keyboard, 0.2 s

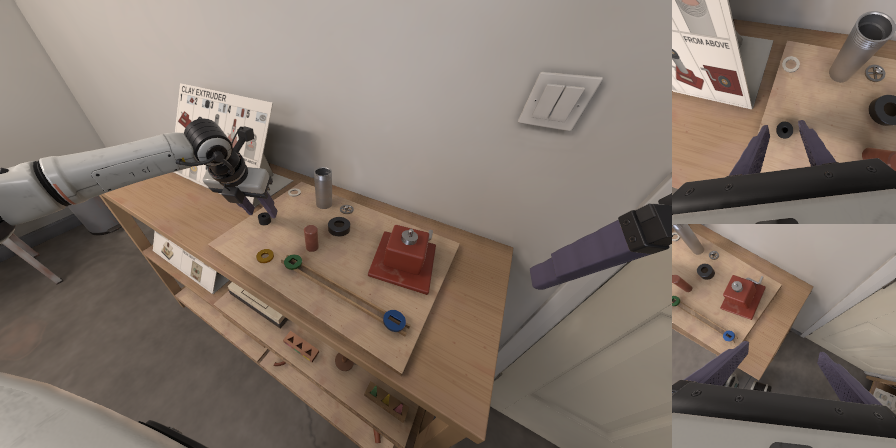R 292 221 157, 7 92 38, 98 0 -18, 128. L -196 410 527, 8 90 43, 98 0 -20, 54. Base. Head 21 41. Camera 462, 0 65 76, 100 0 0

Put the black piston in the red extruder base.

L> f14 w1
